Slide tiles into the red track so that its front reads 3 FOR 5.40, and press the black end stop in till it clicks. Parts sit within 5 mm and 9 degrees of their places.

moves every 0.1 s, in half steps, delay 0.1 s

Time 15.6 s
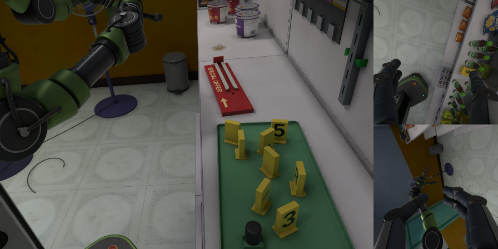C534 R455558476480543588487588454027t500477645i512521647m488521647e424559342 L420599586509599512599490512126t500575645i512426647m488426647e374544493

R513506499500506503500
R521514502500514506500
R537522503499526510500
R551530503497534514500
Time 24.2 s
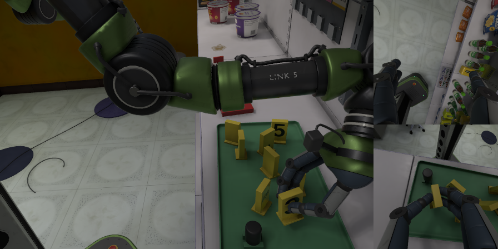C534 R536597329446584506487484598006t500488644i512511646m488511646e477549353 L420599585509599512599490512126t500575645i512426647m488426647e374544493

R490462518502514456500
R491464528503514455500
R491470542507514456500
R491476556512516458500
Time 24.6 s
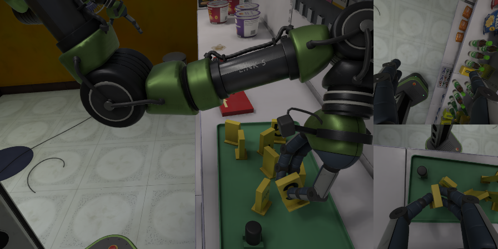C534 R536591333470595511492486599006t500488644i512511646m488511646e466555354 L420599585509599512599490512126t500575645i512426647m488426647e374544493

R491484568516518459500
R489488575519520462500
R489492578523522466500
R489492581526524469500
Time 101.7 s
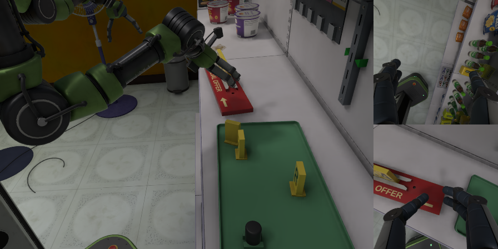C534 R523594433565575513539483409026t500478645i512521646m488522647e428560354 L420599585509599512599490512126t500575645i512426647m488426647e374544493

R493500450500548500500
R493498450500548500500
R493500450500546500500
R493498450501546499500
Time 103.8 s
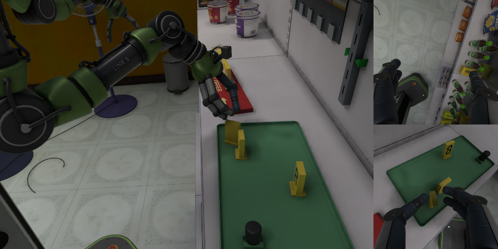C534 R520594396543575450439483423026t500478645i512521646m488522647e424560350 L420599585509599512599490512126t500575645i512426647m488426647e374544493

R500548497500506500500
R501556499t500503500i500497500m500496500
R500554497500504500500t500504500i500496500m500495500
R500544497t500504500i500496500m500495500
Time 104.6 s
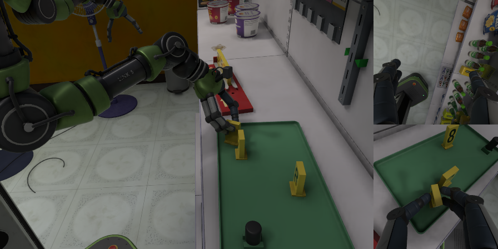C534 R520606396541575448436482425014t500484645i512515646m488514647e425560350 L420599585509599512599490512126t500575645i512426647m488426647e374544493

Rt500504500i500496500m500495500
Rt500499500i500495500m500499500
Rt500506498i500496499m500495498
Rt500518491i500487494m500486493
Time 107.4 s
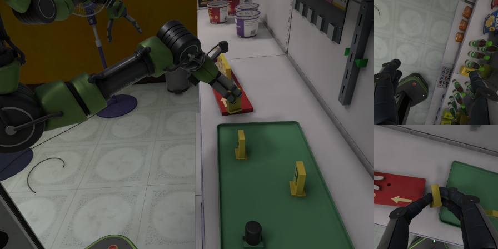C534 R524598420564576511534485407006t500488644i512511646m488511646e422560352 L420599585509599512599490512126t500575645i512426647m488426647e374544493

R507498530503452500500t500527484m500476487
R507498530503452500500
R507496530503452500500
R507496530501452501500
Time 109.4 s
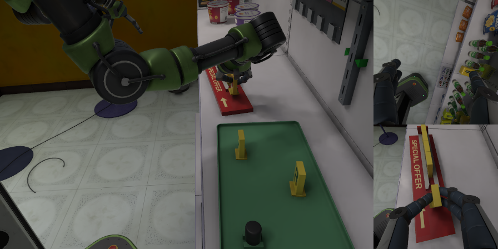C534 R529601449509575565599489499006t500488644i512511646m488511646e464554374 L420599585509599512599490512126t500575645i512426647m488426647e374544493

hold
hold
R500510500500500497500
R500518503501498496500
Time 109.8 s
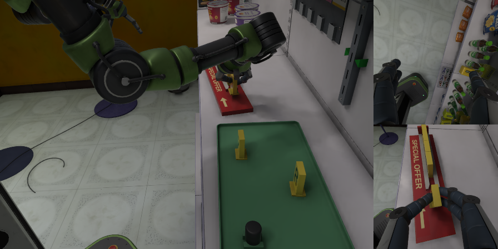C534 R529601449509575565599488499006t500488644i512511646m488511646e464554374 L420599585509599512599490512126t500575645i512426647m488426647e374544493

R497520508501498496500
R497516514501500496500
R498508521
R497504525
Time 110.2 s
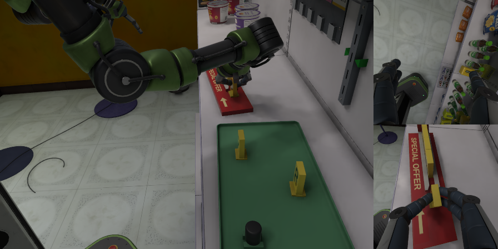C534 R529604452511574566599486500006t500488644i512511646m488511646e464554374 L420599585509599512599490512126t500575645i512426647m488426647e374544493

R497502528
R496502530
R496502530
R496500530
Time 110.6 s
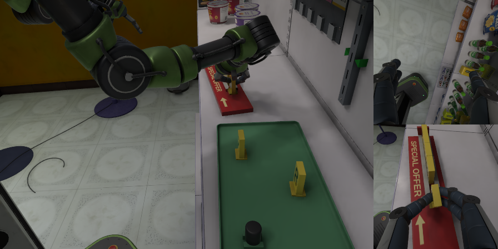C534 R528604456511574566599485500006t500488644i512511646m488511646e465553377 L420599585509599512599490512126t500575645i512426647m488426647e374544493

R497500528
R497500525t500527485i500477488
R497500517
hold
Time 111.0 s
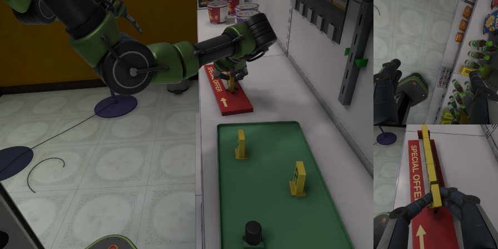C534 R528604461511575566599486500006t500488644i512511646m488511646e466552379 L420599585509599512599490512126t500575645i512426647m488426647e374544493

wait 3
Rt500514494i500488495m500487495
Rt500501500i500499500m500499500
Rt500499500i500501500m500501500
Rt500498500i500502500m500502500
Rt500497500i500503500m500503500
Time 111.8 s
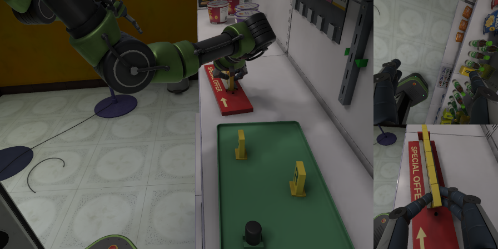C534 R528604462511575566599486500010t500486645i512513646m488512646e466552379 L420599585509599512599490512126t500575645i512426647m488426647e374544493

Rt500493500i500507500m500508500
Rt500491500i500507500m500508500
Rt500495501
hold
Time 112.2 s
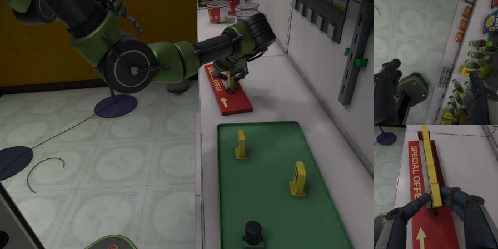C534 R528604462511575566599486500025t500478645i512520646m488520646e466552379 L420599585509599512599490512126t500575645i512426647m488426647e374544493

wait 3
Rt500499500
hold
R499488496t500495500i500505500m500505500
R499470496
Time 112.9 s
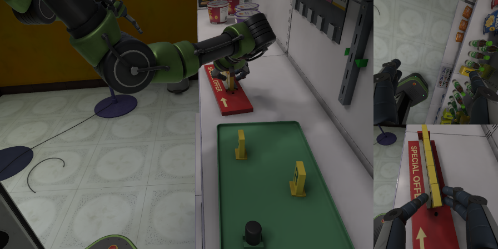C534 R528604462511575566599486500028t500476646i512522646m488522646e466552379 L420599585509599512599490512126t500575645i512426647m488426647e374544493

R497452480500504500500
R495440452499514504500
R491446416497526506500
R488464388497536508500
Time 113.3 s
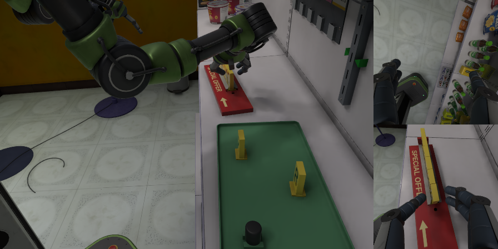C534 R528596455514575564599487493036t500473646i512526646m488526647e462554375 L420599586509599512599490512126t500575645i512426647m488426647e374544493

R488484371496540510500
R488496366496544510500
R487502367496546510500
R488504371496546510500
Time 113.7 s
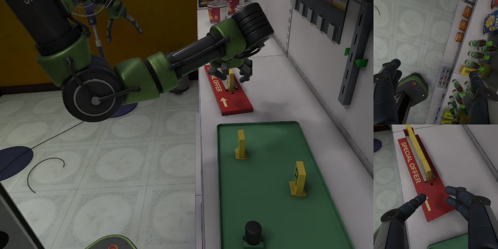C534 R526594433525578557595492469036t500473646i512526646m488526647e449559365 L420599585509599512599490512126t500575645i512426647m488426647e374544493

R488502377494546511500
R488502380494546511500
R488502383494548511500
R490502384496548510500
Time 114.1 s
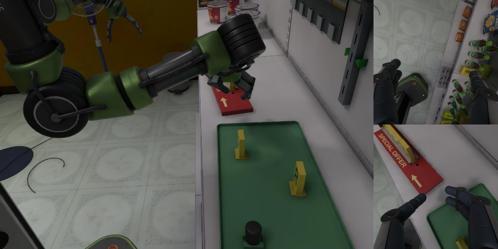C534 R525594413534581547583497445036t500473646i512526646m488526647e437561359 L420599585509599512599490512126t500575645i512426647m488426647e374544493

R491502385494548508500
R490502387493546510500
R490502387493546510500
R490502387494546511500
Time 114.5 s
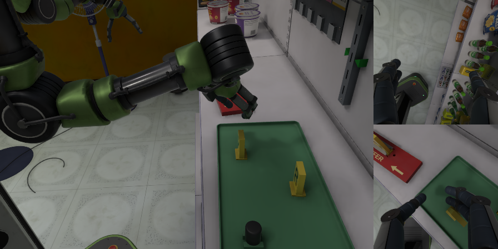C534 R523595394541585534566499425036t500473646i512526646m488526647e427560358 L420599585509599512599490512126t500575645i512426647m488426647e374544493

R491502385494548511500
R491500385496548510500
R491502385494548511500
R491502383493546510500
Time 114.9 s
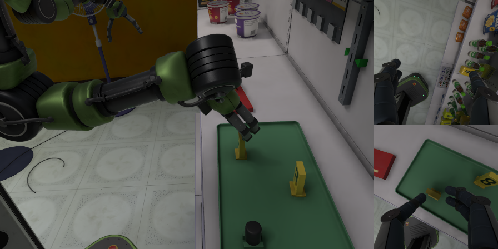C534 R522595374543588520543500410036t500473646i512526646m488526647e422560360 L420599585509599512599490512126t500575645i512426647m488426647e374544493

R491502380493546510500
R491502377493546510500
R490502373494548511500
R490502367494548511500
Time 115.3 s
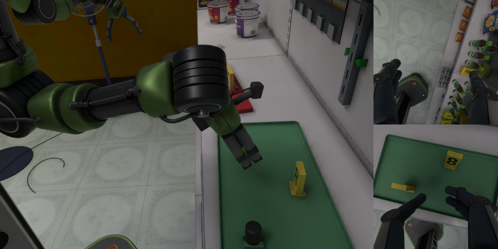C534 R521596351540592504514499401036t500473646i512526646m488526647e422560362 L420599585509599512599490512126t500575645i512426647m488426647e374544493

R490502367496544510500
R491502368494540508500
R493502384494534508500
R494502411496526507500
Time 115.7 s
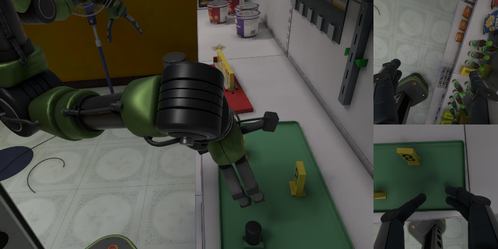C534 R520596332536593494493497400036t500473646i512526646m488526647e427560362 L420599585509599512599490512126t500575645i512426647m488426647e374544493

R495500441496518504500
R496500467
hold
hold
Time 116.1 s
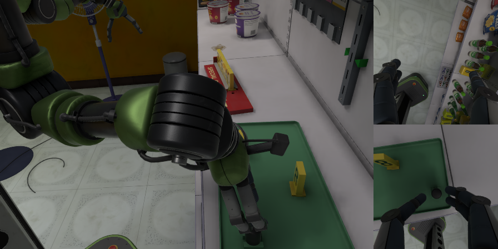C534 R519596324533594490485495401036t500473646i512526646m488526647e429561361 L420599585509599512599490512126t500575645i512426647m488426647e374544493

hold
R500516500
R500532500
R500550500
R499556499t500504500i500496500m500496500
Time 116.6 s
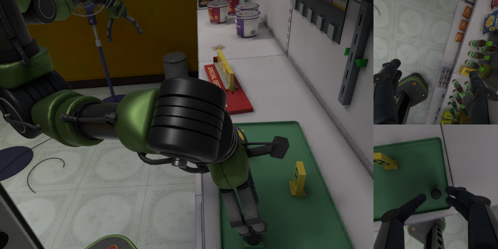C534 R519601324533594490485495401036t500473646i512526646m488526647e428561361 L420599585509599512599490512126t500575645i512426647m488426647e374544493

R499552499t500505500m500495500
R499542499t500505500i500496500
R499526499t500505500i500496500m500495500
Rt500505500i500496500m500495500
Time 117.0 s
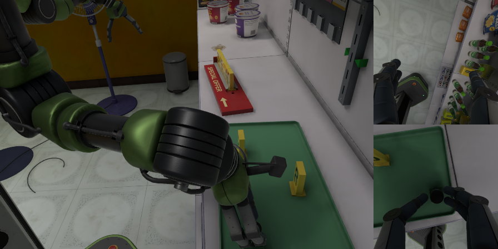C534 R519608325533594490485495401026t500478646i512522646m488521647e428560362 L420599585509599512599490512126t500575645i512426647m488426647e374544493

Rt500505500i500496500m500495500
Rt500505500i500496500m500498500
Rt500500499i500496500m500501500
Rt500512495i500492497m500491497
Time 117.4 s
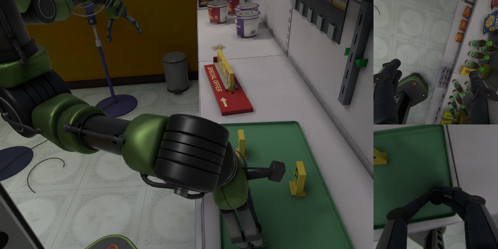C534 R519609325533594490485495401021t500481646i512519647m488520647e428560362 L420599585509599512599490512126t500575645i512426647m488426647e374544493

Rt500523488i500483493m500481492
Rt500528486i500480491m500477490
Rt500526487m500478491
Ri500480492
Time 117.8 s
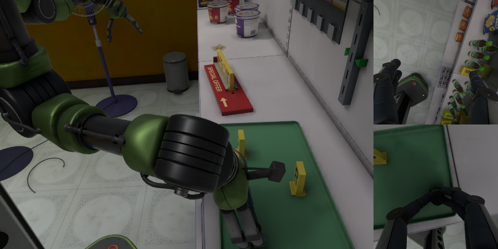C534 R519609325533594490485495401017t500484644i512518646m488518646e428560362 L420599585509599512599490512126t500575645i512426647m488426647e374544493

Ri500479491m500477490
Rt500526487
R497490500i500478490m500476489
R499474504501498499500t500527486m500475489
R496462524500492500500i500477490
R490456555500482500500t500528485
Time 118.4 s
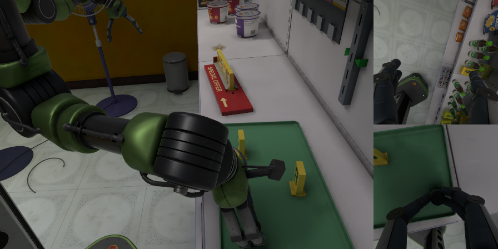C534 R519606325533594490486495401016t500484644i512518646m488518646e427560362 L420599585509599512599490512126t500575645i512426647m488426647e374544493

R484462589500474500500
R478474612500466500500
R476484624500462500500
R478490629500458500500
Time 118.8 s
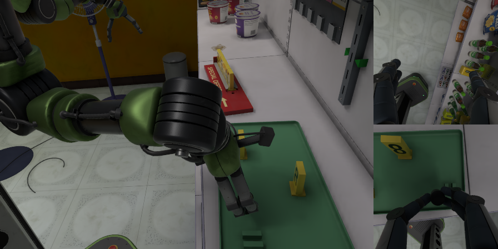C534 R517601340534594495501494400016t500484644i512518646m488518646e421560364 L420599585509599512599490512126t500575645i512426647m488426647e374544493

R481494629500456500500
R482496627500454500500
R486496626501452501500
R490496624501452501500
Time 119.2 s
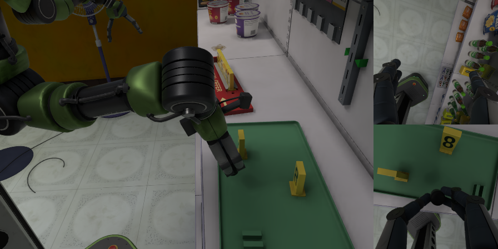C534 R513600362535594502526493404016t500484644i512518646m488518646e415559362 L420599585509599512599490512126t500575645i512426647m488426647e374544493

R498496623501452501500
R503496620500452500500
R509496620500452500500
R513496619500454500500t500527486i500476489m500474489
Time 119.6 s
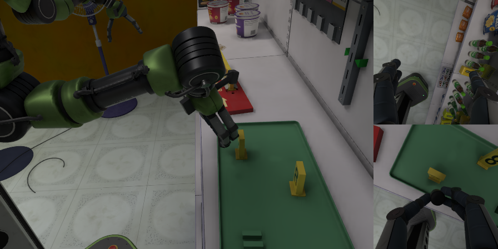C534 R513599383532594511551492415016t500484644i512518646m488518646e420560357 L420599585509599512599490512126t500575645i512426647m488426647e374544493

R517498620500454503500
R520498620500454503500
R524498622501452501500
R529498623500452500500
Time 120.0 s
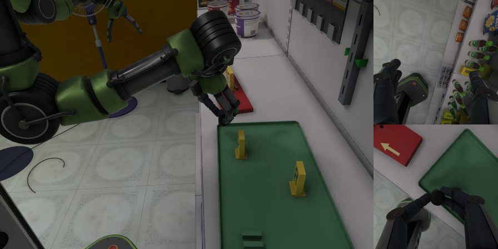C534 R516599404527595518572492431016t500484644i512517646m488518646e433561359 L420599585509599512599490512126t500575645i512426647m488426647e374544493

R533496625500454500500
R534496626500454500500
R536496625500456500500
R534498626501458499500
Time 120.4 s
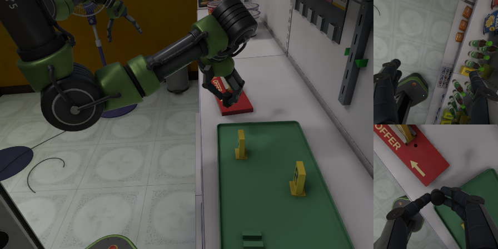C534 R521599426521595524588492453016t500484644i512517646m488518646e450559367 L420599585509599512599490512126t500575645i512426647m488426647e374544493

R533502622501462499500
R532508612500466500500
R526516589499472501500
R516524560500480503500
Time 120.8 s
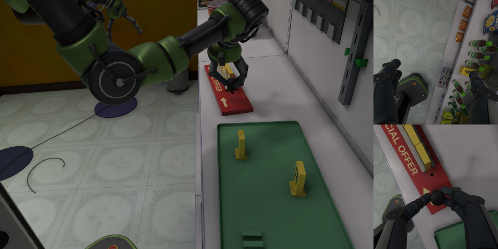C534 R527600446516595528596492474016t500484644i512517646m488518646e464553380 L420599585509599512599490512126t500575645i512426647m488426647e374544493

R508524531
hold
R500506500501498499500
hold
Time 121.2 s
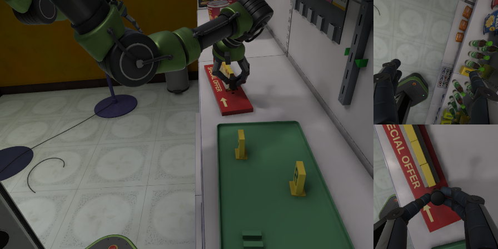C534 R528604452513595529598493480016t500484644i512517646m488518646e467551383 L420599585509599512599490512126t500575645i512426647m488426647e374544493

hold
hold
R499506504
R499510510
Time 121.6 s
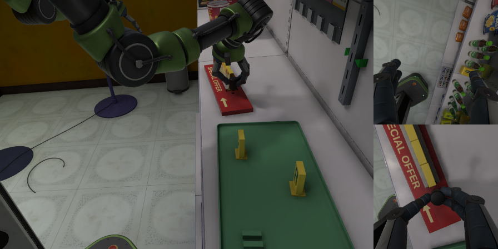C534 R528604452513595529598492481016t500484644i512517646m488518646e467551383 L420599585509599512599490512126t500575645i512426647m488426647e374544493

R499512510
R499512507
R499512501
R499510499
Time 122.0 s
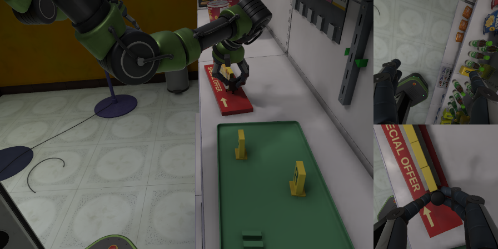C534 R528606454513595529598492481016t500484644i512517646m488518646e468550384 L420599585509599512599490512126t500575645i512426647m488426647e374544493

R499508496503500500500
R499508496
hold
R499504499
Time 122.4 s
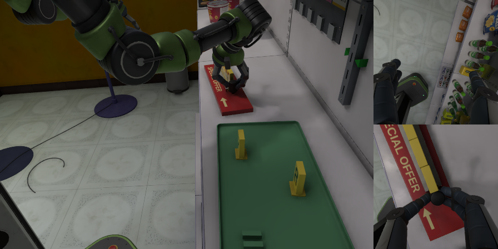C534 R528608454513595530598493481016t500484644i512517646m488518646e467550383 L420599585509599512599490512126t500575645i512426647m488426647e374544493

Rt500526487i500476488m500474488
hold
hold
R500504497
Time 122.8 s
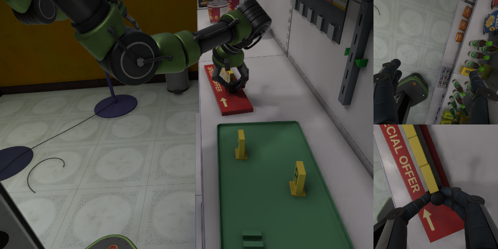C534 R528608454513595530598493481016t500484644i512517646m488518646e467550383 L420599585509599512599490512126t500575645i512426647m488426647e374544493

R500510497
R500516497
R499518499
R497524497
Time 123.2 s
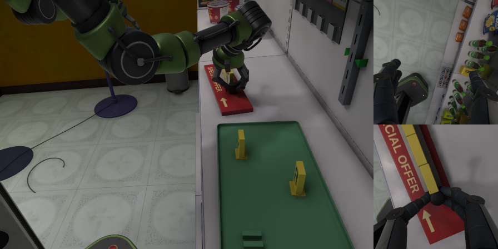C534 R528609454513594530598492481016t500484644i512517645m488518646e468550383 L420599585509599512599490512126t500575645i512426647m488426647e374544493

R499530496
R499536496t500529484i500478491m500476490
R500540497
hold
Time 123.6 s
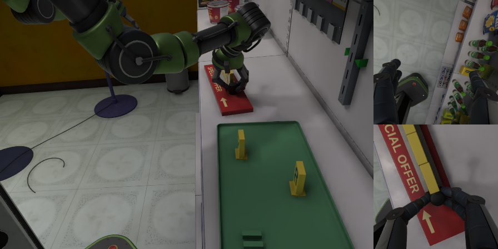C534 R528610454514594531598492481016t500485643i512517645m488518645e468550384 L419599585509599512599490512126t500575645i512426647m488426647e374544493

R500538497
hold
hold
R500528497
R500520497
